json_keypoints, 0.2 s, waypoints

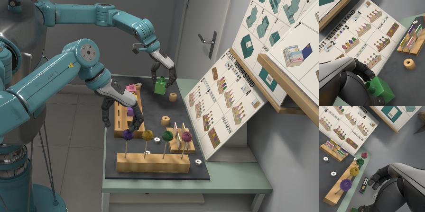R 421 -350 211, 0 1 -100, 99 -15 0, 50, tips 15 15 124, 24 79 125, 6 80 125. L 601 74 128, 0 0 -100, -95 32 0, 35, tips 15 -21 124, 24 -71 126, 7 -71 125. Base. Camera 375 -1062 715, 17 84 -52, 98 -12 13
{"right": {"points": [420.7, -350.7, 331.2, 386.1, -344.8, 211.3, 455.0, -355.2, 211.1], "thumb": [15.0, 14.7, 124.2], "index": [23.9, 79.1, 125.1], "middle": [6.1, 79.5, 124.9]}, "left": {"points": [600.9, 73.3, 247.9, 575.4, 82.5, 127.8, 627.3, 65.1, 127.9], "thumb": [15.1, -21.1, 124.3], "index": [24.5, -70.6, 125.6], "middle": [7.1, -71.2, 125.2]}, "base": [0.0, 0.0, 0.000]}

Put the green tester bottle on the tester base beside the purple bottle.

{"right": {"points": [420.6, -350.8, 331.1, 386.0, -345.0, 211.1, 454.9, -355.4, 211.0], "thumb": [15.1, 14.2, 124.1], "index": [23.9, 78.2, 124.7], "middle": [6.0, 79.6, 124.9]}, "left": {"points": [572.1, 26.4, 252.9, 553.2, 31.7, 132.8, 591.8, 22.0, 132.9], "thumb": [18.3, -55.0, 113.1], "index": [22.0, -52.4, 120.7], "middle": [6.1, -54.7, 119.0]}}
